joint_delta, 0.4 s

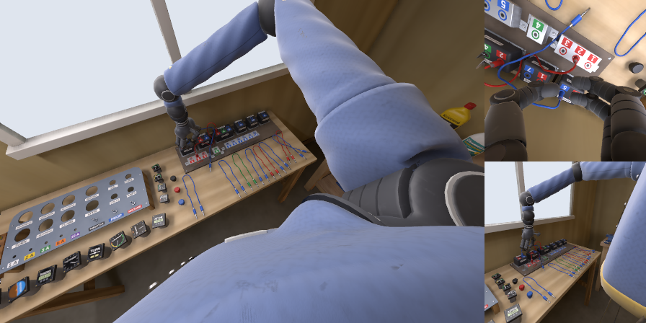R joints 98 16 -121 99 -61 -7 52, 778 -8 158, 18 -3 -98, -49 86 -11, 17, tips 0 -21 159, 15 19 160, -15 19 160. Torso joints 904. Base. Head -24 57. Camera 123 -33 856, 50 -22 -84, -40 -92 0

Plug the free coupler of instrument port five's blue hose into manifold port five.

R432573527488499645599499t500501500i500500500m500500500 T497 B500500500 E501500
